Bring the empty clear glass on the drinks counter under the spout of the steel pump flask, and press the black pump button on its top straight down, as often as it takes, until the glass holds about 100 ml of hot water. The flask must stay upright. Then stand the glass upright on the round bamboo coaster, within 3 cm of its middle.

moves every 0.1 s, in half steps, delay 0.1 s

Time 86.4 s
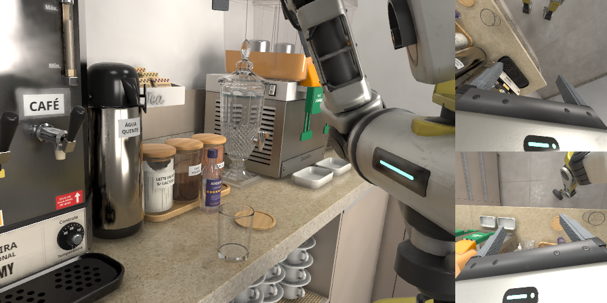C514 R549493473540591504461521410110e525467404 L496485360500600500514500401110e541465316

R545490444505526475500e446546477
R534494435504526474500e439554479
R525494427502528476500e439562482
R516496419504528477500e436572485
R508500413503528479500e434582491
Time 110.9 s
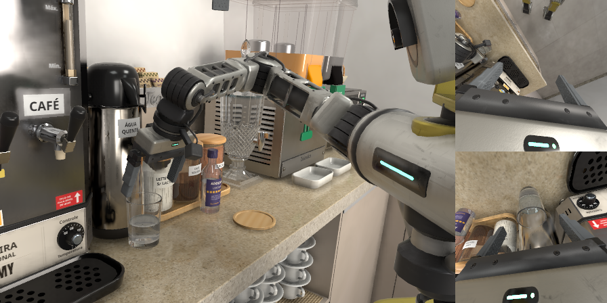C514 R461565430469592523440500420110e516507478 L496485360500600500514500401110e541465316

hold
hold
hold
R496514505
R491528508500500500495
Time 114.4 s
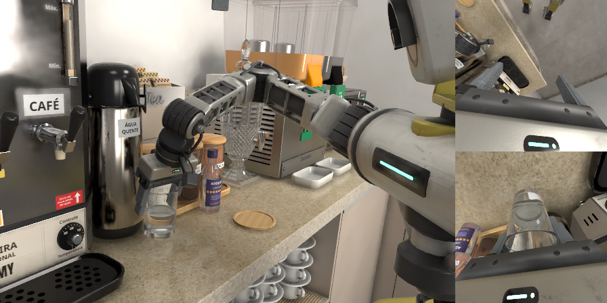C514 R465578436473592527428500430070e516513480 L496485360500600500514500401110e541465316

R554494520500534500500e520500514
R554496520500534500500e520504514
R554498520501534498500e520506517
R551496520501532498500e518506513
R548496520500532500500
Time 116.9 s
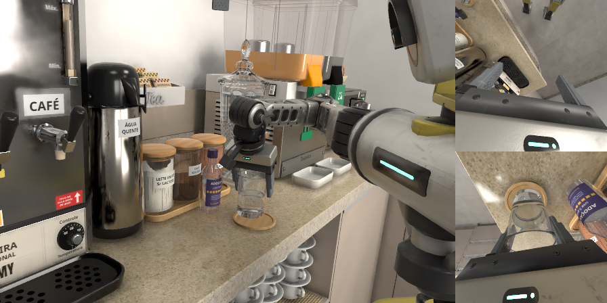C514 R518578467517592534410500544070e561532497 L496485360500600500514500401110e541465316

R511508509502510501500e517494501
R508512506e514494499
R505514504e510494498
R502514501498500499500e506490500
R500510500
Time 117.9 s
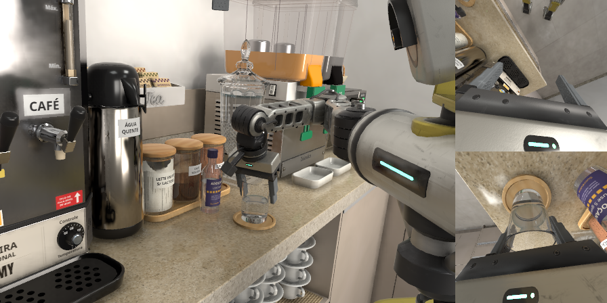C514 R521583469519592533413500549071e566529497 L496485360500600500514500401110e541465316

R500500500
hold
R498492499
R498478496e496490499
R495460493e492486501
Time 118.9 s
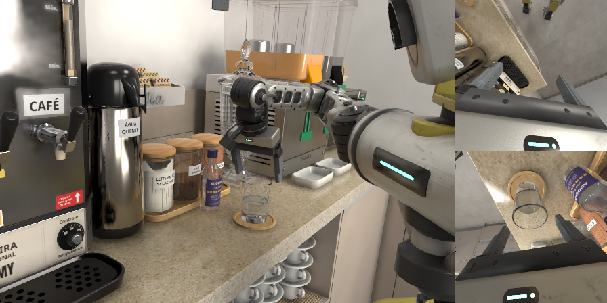C514 R519566467519592533413500549094e562523497 L496485360500600500514500401110e541465316

R493440489e495438488
R493442489e495446488
R494454492e496460489
R497472495e496476492
R498488499e498490496
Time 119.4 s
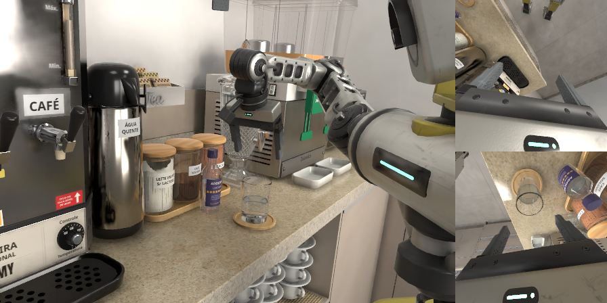C514 R518552464519592533413500549094e561509494 L496485360500600500514500401110e541465316

Re501496498
R500500500
hold
hold
hold
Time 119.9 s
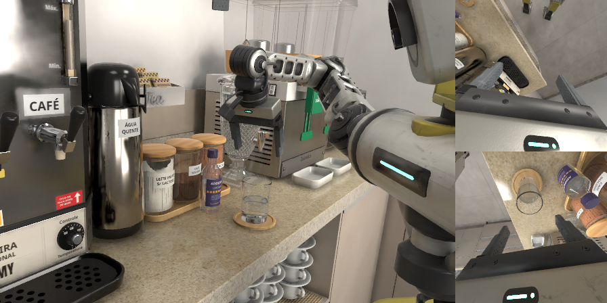C514 R518551464519592533413500549094e561507494 L496485360500600500514500401110e541465316

hold
hold
hold
hold
hold
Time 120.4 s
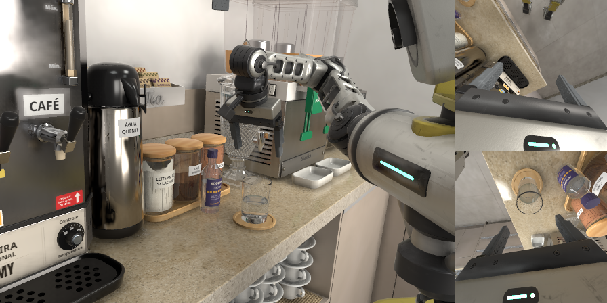C514 R518551464519592533413500549094e561507494 L496485360500600500514500401110e541465316

hold
hold
hold
hold
hold
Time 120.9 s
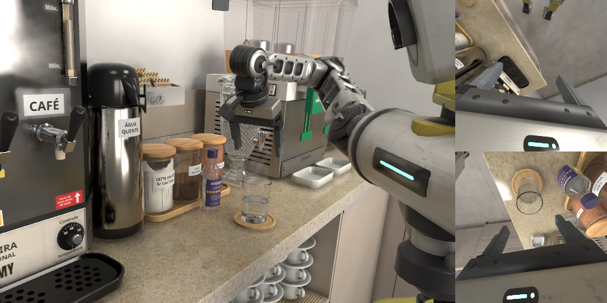C514 R518551464519592533413500549094e561507494 L496485360500600500514500401110e541465316

done
